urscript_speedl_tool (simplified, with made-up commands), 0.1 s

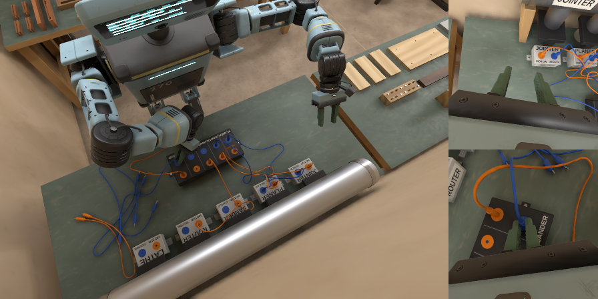R -176 870 317, -32 80 -51, -83 1 55, 10. L 409 736 429, 18 79 -59, -96 0 -28, 44. Base. Camera 935, 2 92 39, 100 -2 0

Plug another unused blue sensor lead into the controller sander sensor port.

right: speedl(in_tool([0.000, 0.000, 0.000, 0.00, 0.00, 0.00]), a=5)
right: rq_move(255)
left: speedl(in_tool([0.000, 0.000, 0.000, 0.00, 0.00, 0.00]), a=5)
left: rq_move(153)
set_base([0.000, 0.000, 0.00])
